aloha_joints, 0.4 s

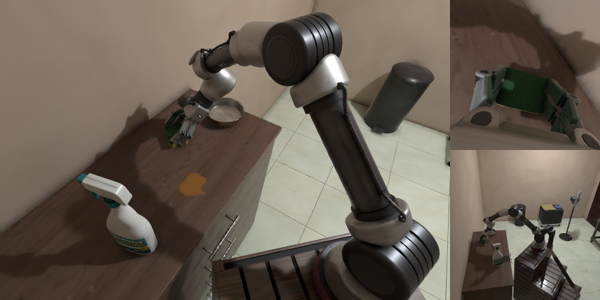R joints -24 44 82 54 54 73, 823 298 34, -8 68 -73, 99 13 1, 78. Camera 161 283 659, 65 -17 -74, -21 -98 3
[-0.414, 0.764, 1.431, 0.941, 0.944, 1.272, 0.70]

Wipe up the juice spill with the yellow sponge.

[-0.415, 0.747, 1.427, 0.929, 0.957, 1.294, 0.63]
